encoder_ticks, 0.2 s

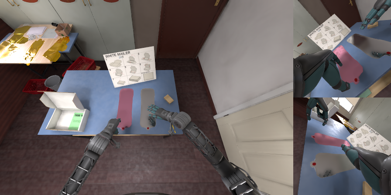R joints 0 32 -32 118 34 -59 -10, 406 -89 880, 4 5 -100, 65 76 6, 30, tips 56 104 75, 27 144 97, 4 153 102, -18 145 98. L joints -31 26 -14 137 -2 -62 25, 339 195 893, 5 0 -100, -99 12 -5, 40, tips 15 -9 125, 15 -84 126, 6 -44 73, -10 -40 65. Torso joints 450. Base. Head 0 64. Camera 222 0 1593, 44 0 -90, 0 -100 0
2048,2412,1687,3394,2434,1378,1933,30,56,104,75,27,144,97,4,153,102,-18,145,98,1698,2349,1885,3606,2027,1338,2329,40,15,-9,125,15,-84,126,6,-44,73,-10,-40,65,450,0,0,2048,2047,2775

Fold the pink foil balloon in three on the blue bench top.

2125,2393,1635,3327,2520,1378,1833,30,56,104,75,27,144,97,4,153,102,-18,145,98,1684,2330,1878,3610,1992,1336,2346,45,15,-6,124,15,-88,125,6,-44,73,-10,-40,66,450,0,0,2048,2047,2775
